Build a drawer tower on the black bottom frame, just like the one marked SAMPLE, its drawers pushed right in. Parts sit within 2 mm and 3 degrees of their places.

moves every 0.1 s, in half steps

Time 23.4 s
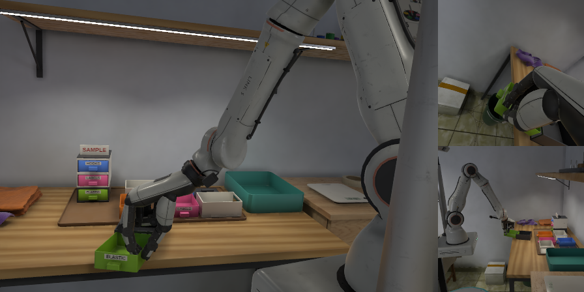C510 R462592425486599494401486505000t521558676i533577678m509576678r486554585l468560573e545448393

R506504515506494500500
R513506526508488500500
R519510532513482501500
R514508523511486501500
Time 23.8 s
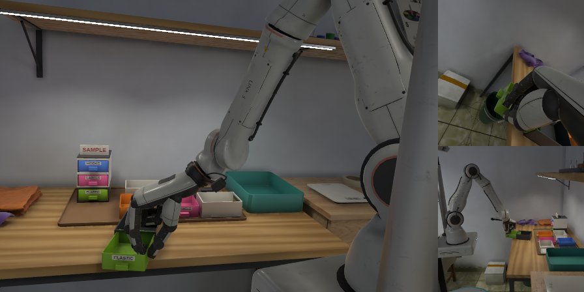C510 R465594431486599500401486494000t521558676i533577678m509576678r486554585l468560573e545449396

hold
R502500499
hold
R502498501
R502498508
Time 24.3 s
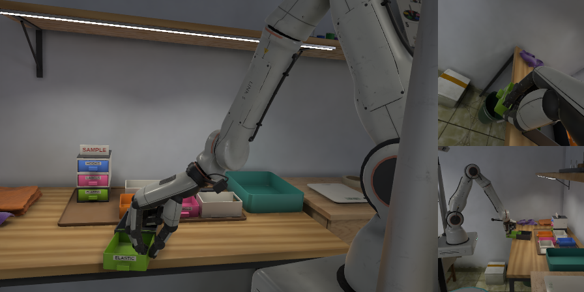C510 R465594432486599501401486493000t521558676i533577678m509576678r486554585l468560573e544450397

R503498518
R502500531
R501500537
R500498539501500502500
